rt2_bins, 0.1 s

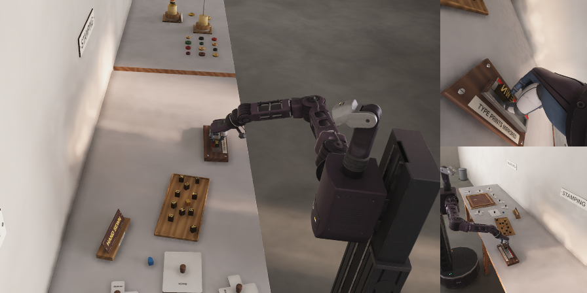R 458 -544 838, 5 -35 -94, 99 10 2, 9, tips 13 23 104, 13 52 105, 5 38 54, -9 35 48, -18 35 43. Base. Camera 427 1104 1983, 1 -81 -58, -99 -7 9

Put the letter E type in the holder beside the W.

0 128 128 132 128 128 128 197 128 124 128 128 133 128 128 128 130 128 128 130 128 128 129 128 128 128
